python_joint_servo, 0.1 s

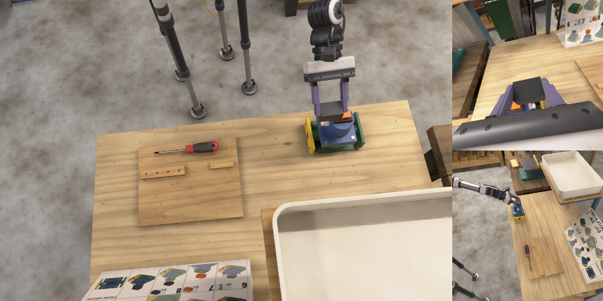R joints -78 110 100 119 118 23 -50, 812 77 214, 78 -29 -56, -33 -94 2, 56. Torso joints 670. Base. Camera 1072 -254 995, -34 6 -94, 43 90 -9
arm.servo_j([-1.355, 1.912, 1.751, 2.085, 2.067, 0.395, -0.877])
arm.gripper.move(0.056)
torso.move(0.670)
base.move(0.000, 0.000, 0.000)

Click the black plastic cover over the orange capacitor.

arm.servo_j([-1.395, 1.919, 1.759, 2.013, 1.822, 0.336, -0.602])
arm.gripper.move(0.046)
